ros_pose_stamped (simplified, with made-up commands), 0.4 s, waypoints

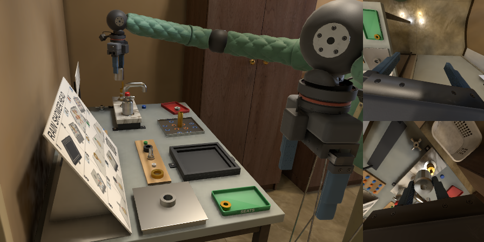R 933 -493 199, 1 0 -100, -34 -94 0, 44. L 560 469 253, 0 0 -100, 0 100 0, 110. Base. Camera 785 811 493, -10 -92 -38, -99 9 5
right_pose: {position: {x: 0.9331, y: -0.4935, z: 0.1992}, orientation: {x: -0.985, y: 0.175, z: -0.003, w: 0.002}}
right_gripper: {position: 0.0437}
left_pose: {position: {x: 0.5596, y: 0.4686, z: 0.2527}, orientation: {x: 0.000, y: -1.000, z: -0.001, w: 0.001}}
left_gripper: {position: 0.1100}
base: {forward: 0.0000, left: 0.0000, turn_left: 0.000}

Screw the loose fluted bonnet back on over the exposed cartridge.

right_pose: {position: {x: 0.9187, y: -0.5169, z: 0.1853}, orientation: {x: -1.000, y: -0.025, z: 0.003, w: 0.001}}
right_gripper: {position: 0.0337}
left_pose: {position: {x: 0.5601, y: 0.4684, z: 0.2523}, orientation: {x: 0.000, y: -1.000, z: -0.001, w: 0.001}}
